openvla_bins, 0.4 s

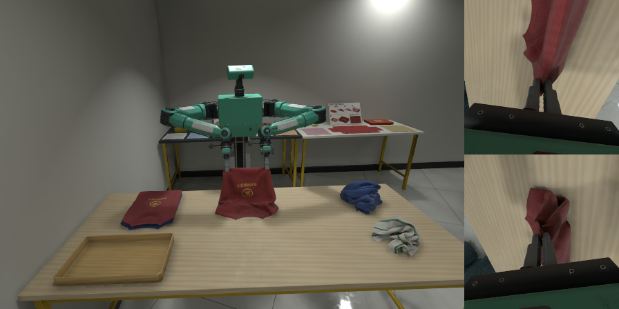R -29 89 1429, 4 100 -6, 0 6 100, 5. L 200 76 1432, 5 100 -7, -1 7 100, 7. Base. Camera 797, -3 -94 -35

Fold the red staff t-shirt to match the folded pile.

128 146 166 131 128 129 0 128 146 166 129 128 128 12 128 128 128
